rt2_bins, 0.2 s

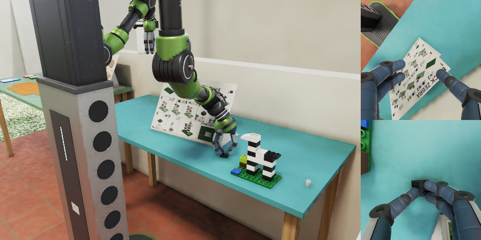R 398 -198 29, 0 0 -100, -38 93 0, 8, tips 0 -11 146, 12 14 147, -12 13 147. L 433 269 410, 0 0 -100, 79 61 0, 50, tips 0 34 145, 12 -33 146, -12 -33 146. Base. Camera -518 -814 581, 68 64 -35, 68 -73 -2

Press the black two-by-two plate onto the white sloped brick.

0 128 127 144 128 128 124 255 128 128 128 128 128 128 128 128 128 128 128 128 128 128 128 155 128 128 128 128 128 128 128 128 128 128 128 128
